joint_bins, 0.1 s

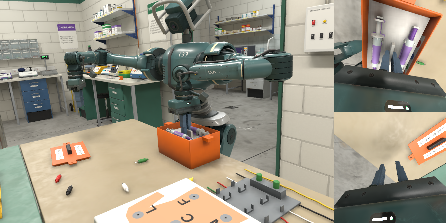R joints 108 53 -103 96 -79 91 -98, 479 -283 168, 0 0 -100, 65 76 -1, 30. L joints 90 68 -92 132 89 -89 -36, 333 251 94, 0 0 -100, 99 -17 0, 7. Torso joints 386. Base. Camera 971 850 383, -66 -71 -24, -72 69 -7

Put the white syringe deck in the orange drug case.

128 128 128 128 128 128 128 69 127 128 128 128 127 129 128 51 128 128 128 128
